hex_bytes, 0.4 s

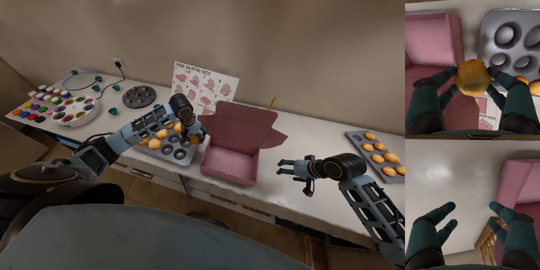R 368 567 203, -8 96 28, -94 -17 30, 58, tips 18 -37 131, 19 37 131, -19 37 131, -19 -37 131. L -32 538 366, 19 98 10, -93 14 33, 49, tips 18 32 131, 19 -34 131, -19 -33 131, -19 32 132. Base. Head 18 55. Camera 693, 0 82 57, 100 0 0

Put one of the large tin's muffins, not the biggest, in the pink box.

7FF7FB8018008008007B38008008008008008008008008008008008007D634D8D48937D67BF98E8008008008008068018008067F48008007F4800800800800800
